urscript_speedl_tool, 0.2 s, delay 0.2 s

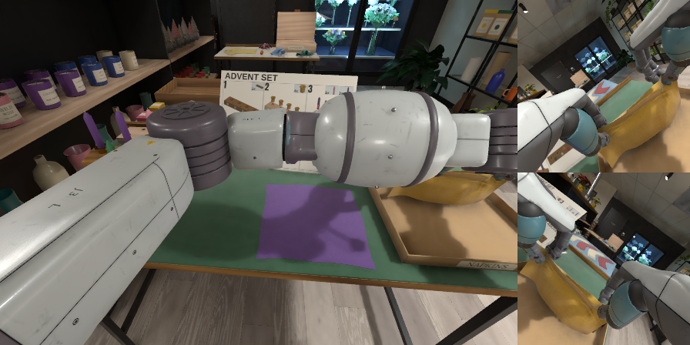R 575 326 434, 2 95 33, -11 -32 94, 0, tips 22 52 151, 31 68 153, 6 66 153. L 390 335 449, 1 95 31, -24 31 -92, 0, tips 21 -52 151, 29 -70 154, 7 -67 152. Base. Head 4 37. Camera 445, 0 60 80, 100 0 0

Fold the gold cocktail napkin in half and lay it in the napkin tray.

speedl(in_tool([-0.017, 0.085, -0.028, 0.07, 0.01, 0.00]), a=5) # right
rq_move(255) # right
set_thumb([0.000, 0.000, 0.000]) # right
set_index([0.000, 0.000, 0.000]) # right
set_middle([0.000, 0.000, 0.000]) # right
speedl(in_tool([-0.015, -0.081, -0.021, -0.05, 0.02, -0.01]), a=5) # left
rq_move(255) # left
set_thumb([0.000, 0.000, 0.000]) # left
set_index([0.000, 0.000, 0.000]) # left
set_middle([0.000, 0.000, 0.000]) # left
set_base([0.000, 0.000, 0.00])
set_head([0.00, 0.00])
